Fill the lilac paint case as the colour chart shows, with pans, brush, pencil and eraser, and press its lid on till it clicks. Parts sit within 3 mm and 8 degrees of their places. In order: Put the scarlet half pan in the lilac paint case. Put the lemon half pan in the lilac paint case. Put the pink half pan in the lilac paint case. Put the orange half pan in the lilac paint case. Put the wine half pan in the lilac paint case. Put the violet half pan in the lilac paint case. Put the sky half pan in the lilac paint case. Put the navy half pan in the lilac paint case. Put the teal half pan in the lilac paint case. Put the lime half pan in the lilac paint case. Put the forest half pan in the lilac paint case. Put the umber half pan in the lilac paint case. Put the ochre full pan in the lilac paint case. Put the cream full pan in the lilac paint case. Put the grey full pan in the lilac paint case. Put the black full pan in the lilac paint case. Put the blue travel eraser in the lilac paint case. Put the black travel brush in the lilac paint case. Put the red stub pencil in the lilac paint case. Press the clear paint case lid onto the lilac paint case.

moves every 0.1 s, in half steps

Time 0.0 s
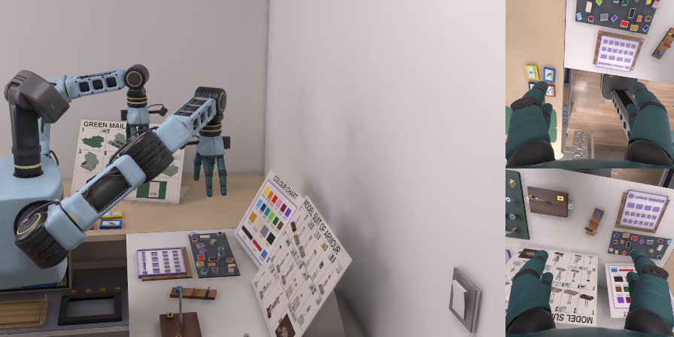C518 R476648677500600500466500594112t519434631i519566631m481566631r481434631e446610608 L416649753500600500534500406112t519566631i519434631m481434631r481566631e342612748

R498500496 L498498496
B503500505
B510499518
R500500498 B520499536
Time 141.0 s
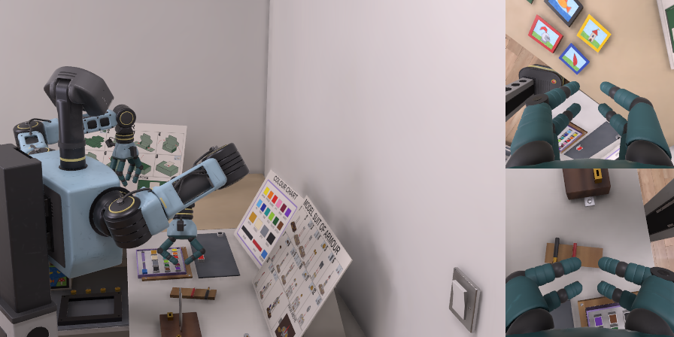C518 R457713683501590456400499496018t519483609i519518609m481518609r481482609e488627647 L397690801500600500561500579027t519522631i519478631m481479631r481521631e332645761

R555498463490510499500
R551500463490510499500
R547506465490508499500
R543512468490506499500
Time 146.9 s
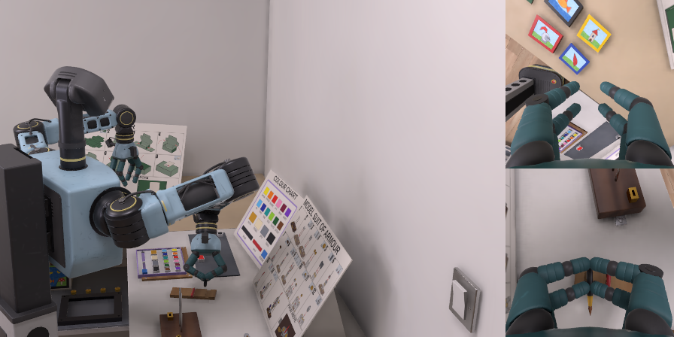C518 R473719674502584446400500496000t519494608i519507608m481508609r481492609e493633642 L397690801500600500561500579027t519522631i519478631m481479631r481521631e332645761

R479492532500444500500
R479496534500442500500
R479498534502442500500
R477498534502442500500
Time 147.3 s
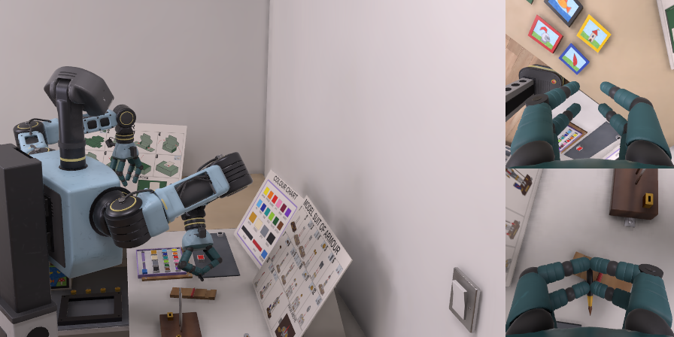C518 R470718680519584449407500464000t519494608i519507608m481508609r481492609e489632648 L397690801500600500561500579027t519522631i519478631m481479631r481521631e332645761

R477498534502442500500
R475498536502442500500
R475498536502442502500
R474500539502442502500
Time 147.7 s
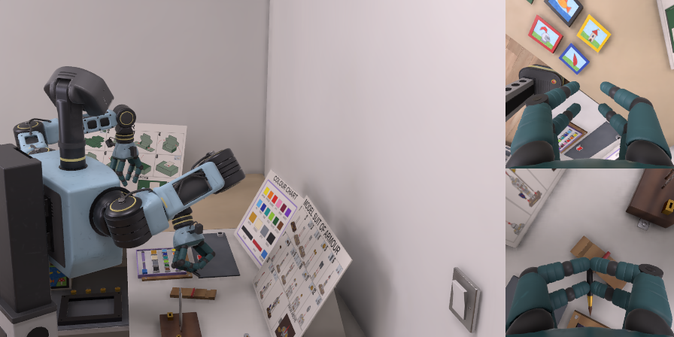C518 R467718686534584458422500437000t519494608i519507608m481508609r481492609e484632653 L397690801500600500561500579027t519522631i519478631m481479631r481521631e332645761

R474500539502442502500
R474500539504442502500
R474498539504442504500
R472498539504442504500
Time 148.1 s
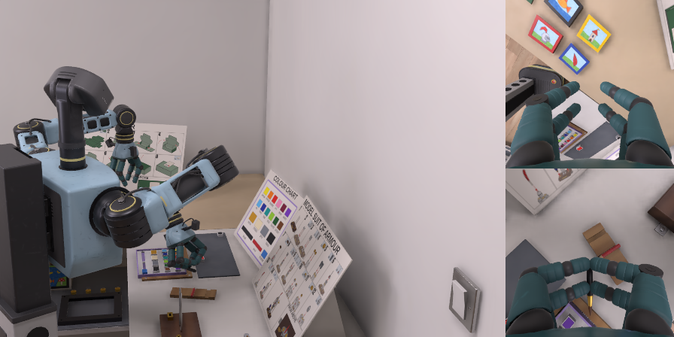C518 R463718692544585471445500416000t519494608i519507608m481508609r481492609e480631657 L397690801500600500561500579027t519522631i519478631m481479631r481521631e332645761

R472500541502442504500
R472500541502442504500
R470500541502444504500
R470500541503444506500
